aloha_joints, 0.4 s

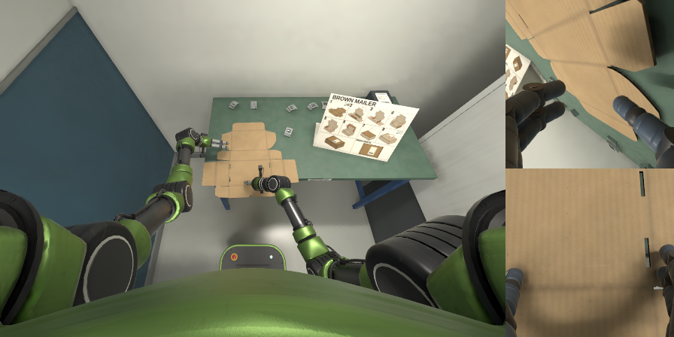R joints -20 -7 91 38 -54 78, 496 -36 21, 50 1 -87, 10 -99 5, 126, tips 0 -75 146, 12 74 147, -12 74 147. L joints 8 28 50 21 -52 -120, 692 166 69, 21 -79 -58, 49 60 -63, 46, tips 0 32 146, 12 -32 147, -12 -32 147. Torso joints 746. Base. Head 0 62. Camera 98 1 912, 47 0 -88, 0 -100 0
[0.148, 0.484, 0.875, 0.370, -0.915, -2.095, 0.37, 0.000, 0.032, 0.146, 0.012, -0.032, 0.147, -0.012, -0.032, 0.147, -0.351, -0.119, 1.588, 0.659, -0.942, 1.363, 1.00, 0.000, -0.075, 0.146, 0.012, 0.074, 0.147, -0.012, 0.074, 0.147, 0.746, 0.000, 0.000, 0.000, 0.001, 1.082]

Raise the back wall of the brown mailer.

[0.115, 0.542, 0.678, 0.385, -0.774, -2.118, 0.36, 0.000, 0.032, 0.146, 0.012, -0.031, 0.147, -0.012, -0.031, 0.147, -0.356, -0.115, 1.568, 0.654, -0.926, 1.359, 1.00, 0.000, -0.075, 0.146, 0.012, 0.074, 0.147, -0.012, 0.074, 0.147, 0.746, 0.000, 0.000, 0.000, 0.000, 1.082]
